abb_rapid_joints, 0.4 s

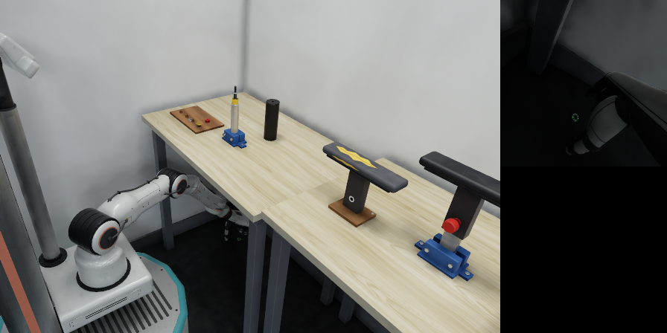R joints -23 87 53 -79 25 93, 794 238 36, 1 -2 -100, 98 -21 1, 83, tips 22 -3 177, 21 140 178, 9 62 106, -14 57 94, -30 55 85. Torso joints 22. Base. Camera -121 -982 1424, 53 66 -53, 80 -60 4
MoveAbsJ [-22.6,87.3,53.4,-79.0,25.4,93.1], vmax, fine, tool0;
g_MoveTo 82.9;
Set_thumb [21.7,-3.3,176.9];
Set_index [21.5,139.8,177.9];
Set_middle [8.6,62.0,105.7];
Set_ring [-14.4,56.7,93.8];
Set_little [-30.4,55.1,84.6];
Set_torso [21.7];
Set_base [0.0,0.0,0.0];

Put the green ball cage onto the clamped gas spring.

MoveAbsJ [-22.7,87.6,53.5,-83.5,25.4,98.3], vmax, fine, tool0;
g_MoveTo 56.3;
Set_thumb [21.5,14.7,176.8];
Set_index [21.5,119.8,178.3];
Set_middle [8.6,62.0,105.8];
Set_ring [-14.5,56.9,94.0];
Set_little [-30.1,54.9,84.8];
